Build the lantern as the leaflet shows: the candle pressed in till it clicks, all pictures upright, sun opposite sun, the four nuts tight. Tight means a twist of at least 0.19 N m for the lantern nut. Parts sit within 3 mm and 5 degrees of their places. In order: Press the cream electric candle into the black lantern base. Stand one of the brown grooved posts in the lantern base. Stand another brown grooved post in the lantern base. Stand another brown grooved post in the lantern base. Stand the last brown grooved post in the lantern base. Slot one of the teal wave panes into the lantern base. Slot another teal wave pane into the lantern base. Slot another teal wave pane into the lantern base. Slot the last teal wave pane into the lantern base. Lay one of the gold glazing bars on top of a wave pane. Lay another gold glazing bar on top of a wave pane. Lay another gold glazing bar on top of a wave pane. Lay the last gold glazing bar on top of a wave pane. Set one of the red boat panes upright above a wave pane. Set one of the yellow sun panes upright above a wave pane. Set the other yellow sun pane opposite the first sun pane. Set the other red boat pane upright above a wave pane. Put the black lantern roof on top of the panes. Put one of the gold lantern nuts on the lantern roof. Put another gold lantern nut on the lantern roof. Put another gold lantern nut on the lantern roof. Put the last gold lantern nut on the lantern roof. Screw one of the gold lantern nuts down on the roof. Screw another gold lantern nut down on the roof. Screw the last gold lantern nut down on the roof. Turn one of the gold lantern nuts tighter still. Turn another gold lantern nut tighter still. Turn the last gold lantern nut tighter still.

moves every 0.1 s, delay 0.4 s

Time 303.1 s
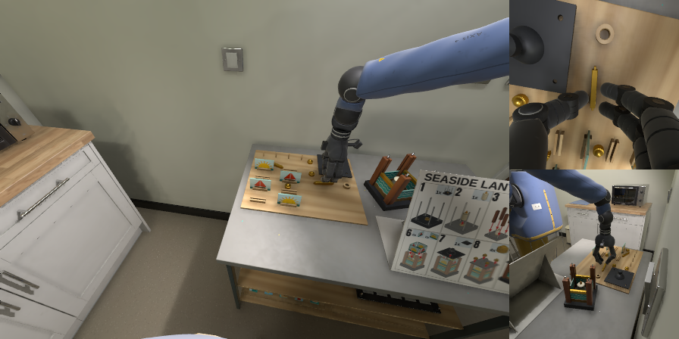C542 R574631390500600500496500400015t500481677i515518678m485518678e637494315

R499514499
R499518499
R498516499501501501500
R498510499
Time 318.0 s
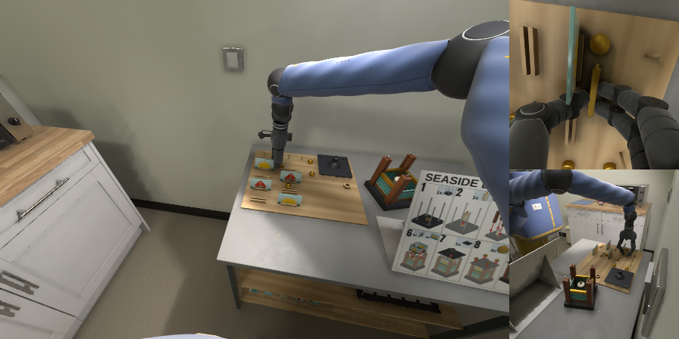C542 R529640419500600501511499599006t500484676i515513678m485511678e601521344

R502471498
R513467493e511480491
R525464487500499500500e524475484
R539463481501497500500e537475478
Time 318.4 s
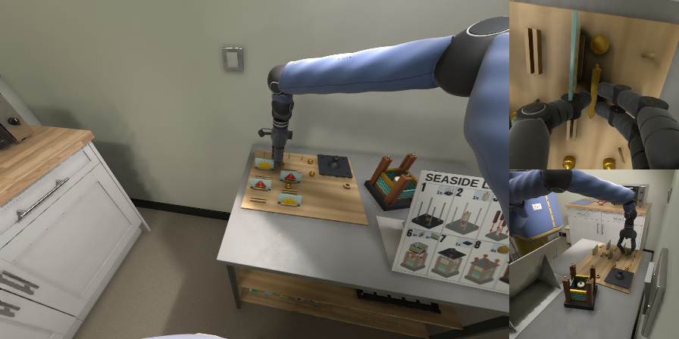C542 R529635419500600501511499599004t500485676i515513678m485511678e602518343

R547465477501497500500e544478473
R552469474500497500500e547481470
R554473473499496500500e547484468
R555475473499496500500e545485466
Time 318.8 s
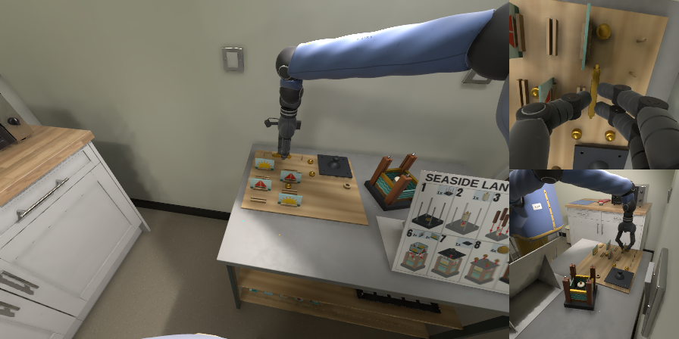C542 R539621414500600502509498600004t500485676i515513678m485511678e612508336

R555477473500496500500e544487464
R555478473500496499500e543489462
R556480472500496499500e541491461
R557482472499497500500e541494459
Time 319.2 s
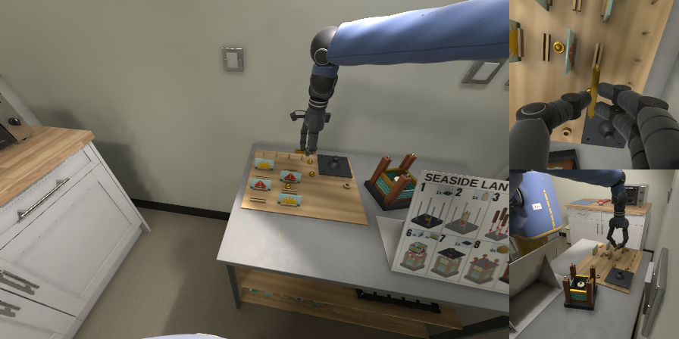C542 R561610403500600503504497600004t500485676i515513678m485511678e632500321

R557483472500497500500e539495458
R557485472500496499500e537497457
R557485472500496499500e534499457
R557488472500496500500e533501455
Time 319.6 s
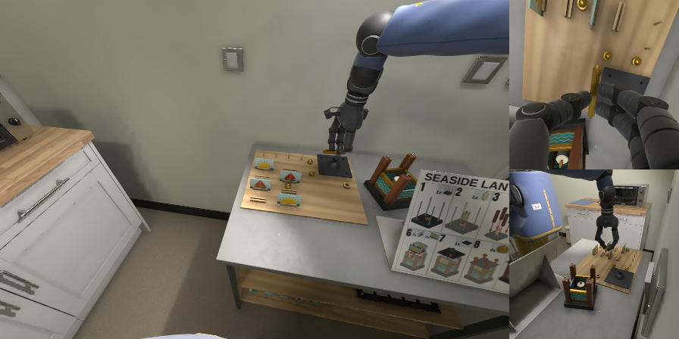C542 R588601390499600504498496600004t500485676i515513678m485511678e650495304

R558490472500496500500e531503455
R558494471500496499500e529506456
R556497473500497499500e526506458
R549504476500497499500e517497463
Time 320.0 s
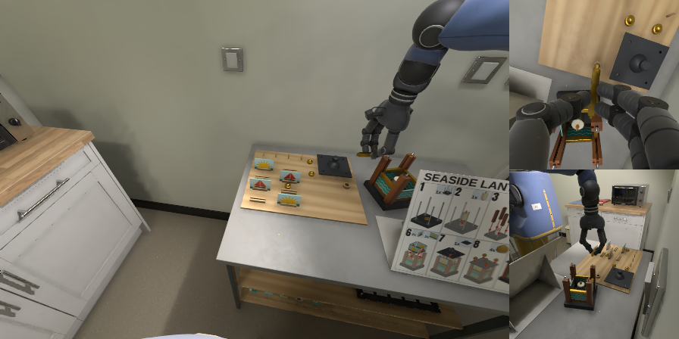C542 R609596380499600505493495600004t500485676i515513678m485511678e666494284

R539510480500497499500e512498472
R523512487
R510512494
R502507499
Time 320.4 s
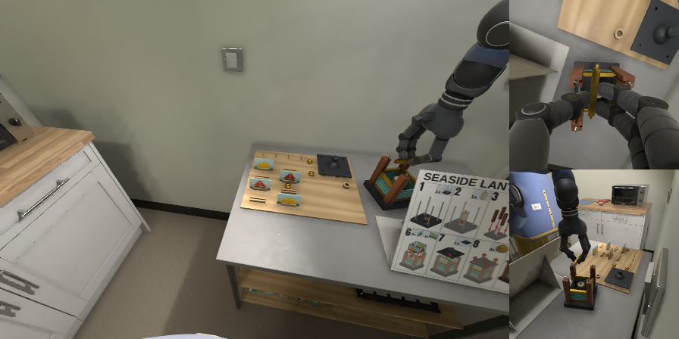C542 R635597368499600506487494599004t500485676i515513678m485511678e676495266

hold
hold
hold
hold
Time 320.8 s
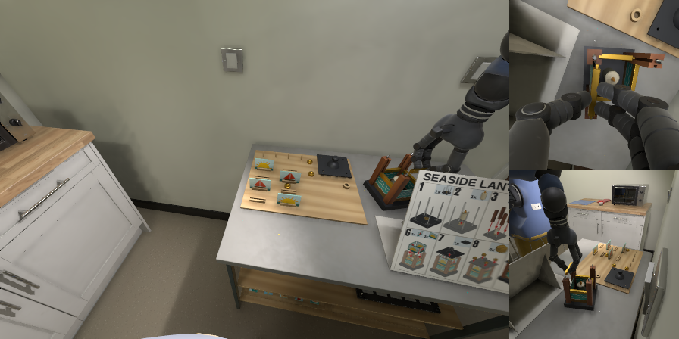C542 R639602366499600506486494599004t500485676i515513678m485511678e678497261

R498501500498497497500
R498503500497495495500
R497504501497497496500
R498502499499499498500
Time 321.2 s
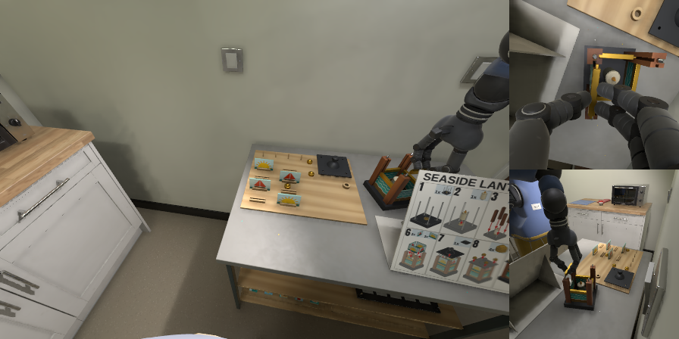C542 R640601366500600506486494599004t500485676i515513678m485511678e679496261

R499501497500500499500
R500499496
R499499498
R498499501
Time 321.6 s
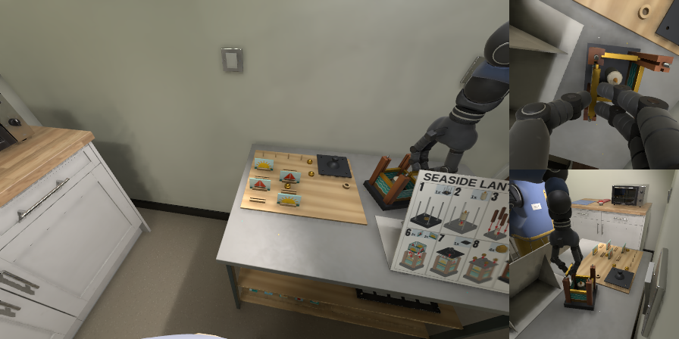C542 R639603366504600503482498598004t500485676i515513678m485511678e676495266

R498499503
R498498503
R497499500
R496499497
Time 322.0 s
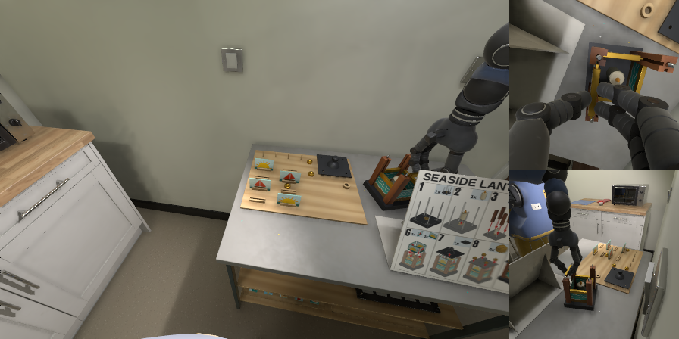C542 R639604366505600503482498598004t500485676i515513678m485511678e676495266

R497500497500500501500
R499500498500500503500
R499500498
R499499498
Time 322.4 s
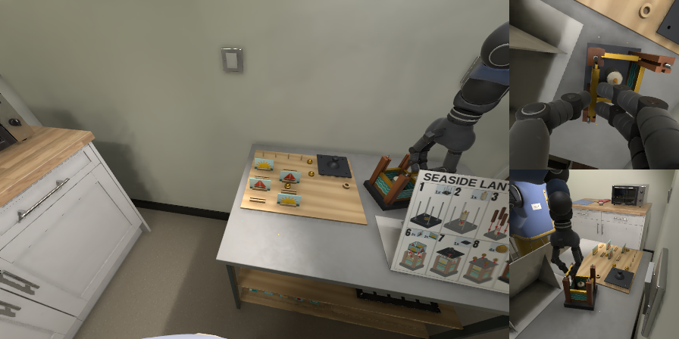C542 R639604366505600503482498598004t500485676i515512677m485511678e676495266

hold
R498499501
R498499502500500501500
R498499503
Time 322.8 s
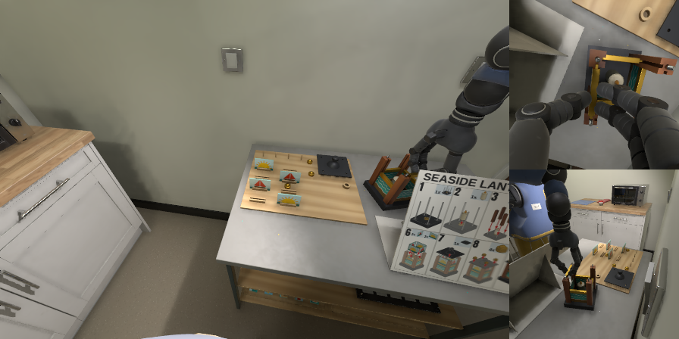C542 R639605366502600503482498598004t500485676i515512677m485511678e677497265

R500500500499500502500i500487495m500485493
R500500499499500502500
R500500498e502502498
Re501500498
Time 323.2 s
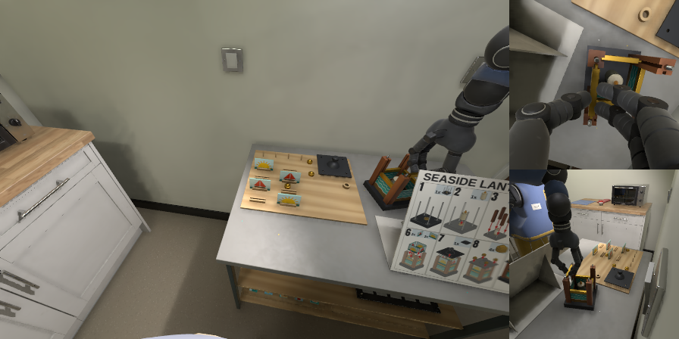C542 R639605367501600503482498598004t500485676i515512677m485511678e677497266

R499498499
hold
R499500500
R499505499
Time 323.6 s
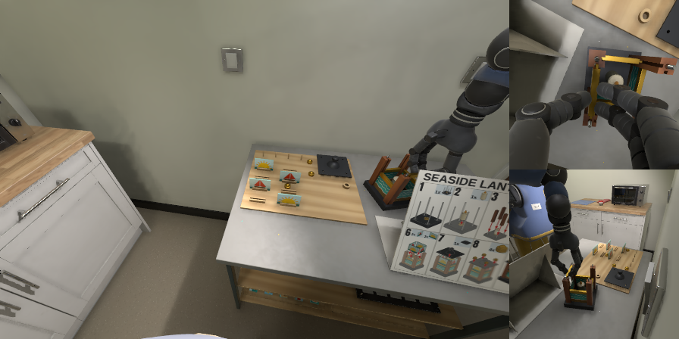C542 R639605366499600502482498598004t500485676i515512678m485511678e677497265

R499512499
R499522499
R499529499e504515505
R499527499e504514504
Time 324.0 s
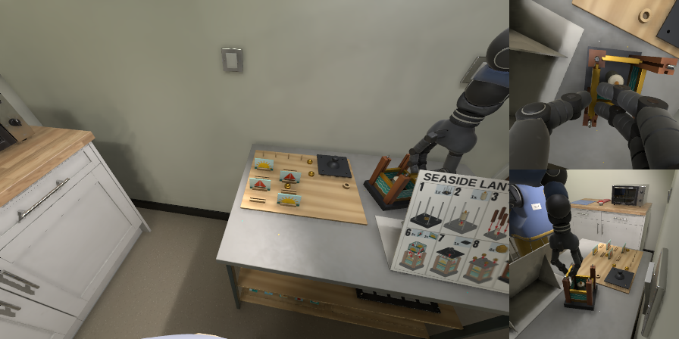C542 R639606366499600502482498598004t500485676i515512678m485511678e677498265

R498521499e504513503
R498514500501500500500e503510502
R498509500
R499503499
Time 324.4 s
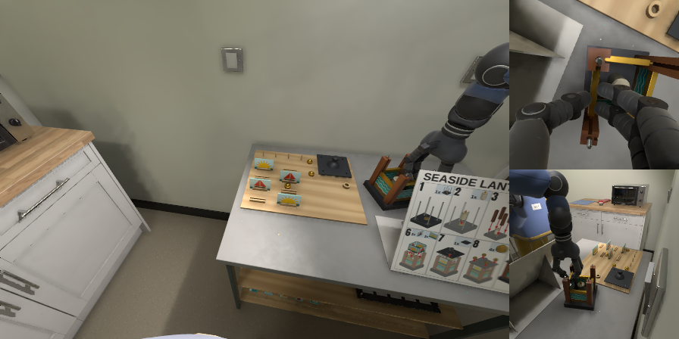C542 R639617366499600501482499598004t500485676i515512678m485511678e678502268

R499500499
hold
hold
Rt500513495i500490496m500489495
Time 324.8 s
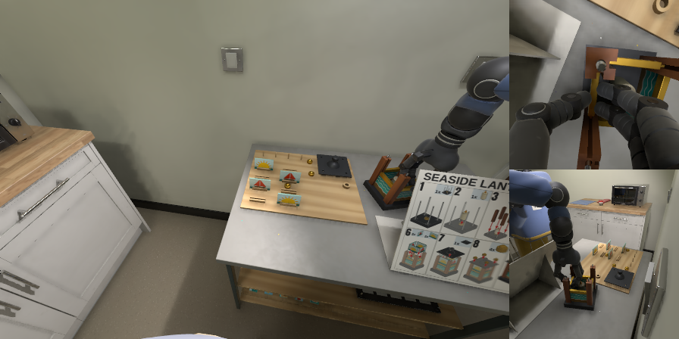C542 R639622366499600502482498598004t500485676i515512678m485511678e679505268

Rt500504499i500496499m500496499
Rt500499500i500501500m500501500
Rt500498500i500502500m500502500
Rt500497500i500503500m500503500
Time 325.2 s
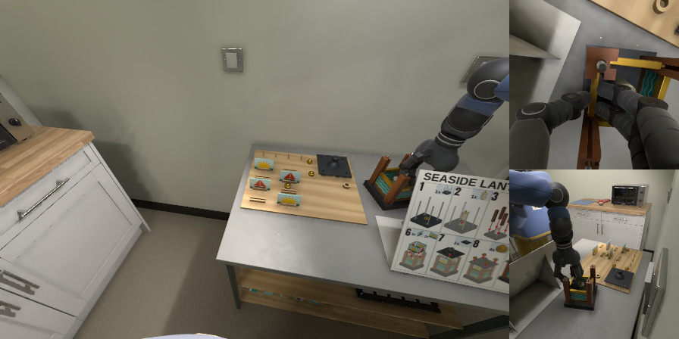C542 R639622367499600502482498598004t500485676i515512678m485511678e679505268

hold
hold
Rt500501500i500502500m500504500
R499497499t500501500i500502500
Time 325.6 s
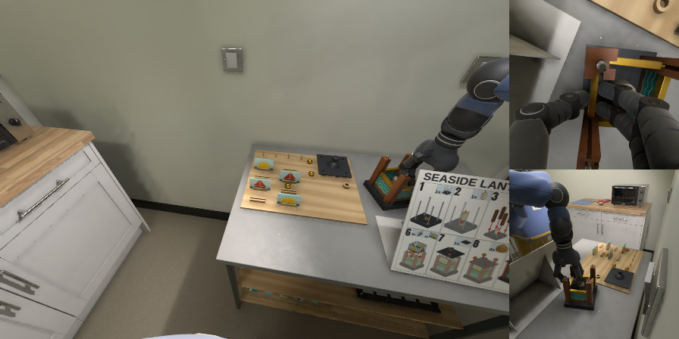C542 R639622366499600502482498598010t500481676i515515678m485514678e679505268

R499492499t500500501
R499485499t500499500
R499474499
R498464500e496485495
